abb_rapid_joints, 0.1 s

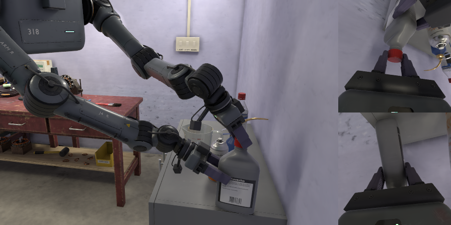R joints 42 -7 -80 39 23 -27 57, 678 96 114, 88 22 -42, -24 97 0, 56. L joints 51 -3 -47 51 17 -85 63, 711 103 231, 42 39 -82, -67 74 0, 38. Torso joints 562. Base. Camera 849 -547 520, -47 82 -32, 86 50 1
T_ROB_R: MoveAbsJ [41.8,-7.0,-79.9,39.0,23.2,-26.6,57.4], vmax, fine, tool0;
T_ROB_R: g_MoveTo 56.2;
T_ROB_L: MoveAbsJ [50.5,-2.6,-46.9,51.1,16.5,-84.8,63.3], vmax, fine, tool0;
T_ROB_L: g_MoveTo 38.4;
Set_torso [561.8];
Set_base [0.0,0.0,0.0];

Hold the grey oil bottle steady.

T_ROB_R: MoveAbsJ [41.8,-7.0,-80.0,39.0,23.2,-26.6,57.4], vmax, fine, tool0;
T_ROB_R: g_MoveTo 45.0;
T_ROB_L: MoveAbsJ [50.5,-2.6,-46.9,51.0,16.5,-84.7,63.3], vmax, fine, tool0;
T_ROB_L: g_MoveTo 26.2;
Set_base [0.0,0.1,0.0];
